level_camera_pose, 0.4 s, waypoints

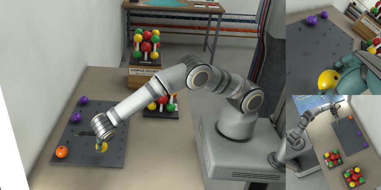R -125 677 724, -17 98 2, 13 0 99, 37, tips 13 14 105, 18 63 105, 4 64 105. Base. Camera 747, 2 53 85, 100 -4 0
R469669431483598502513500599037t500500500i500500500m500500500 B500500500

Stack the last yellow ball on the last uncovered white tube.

R481645459484599503513499599022t501516497i499489498m500494499
